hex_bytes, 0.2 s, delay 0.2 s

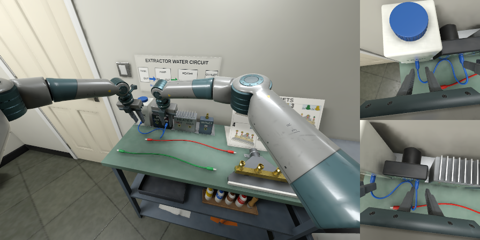R -77 440 589, 2 95 31, 98 5 -21, 36. L -255 441 622, 11 95 30, 98 -5 -19, 36. Camera 522, 0 57 82, 100 0 0

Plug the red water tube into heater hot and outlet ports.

70FA197A17B581B902B8D6D78587A68A980A614B8D
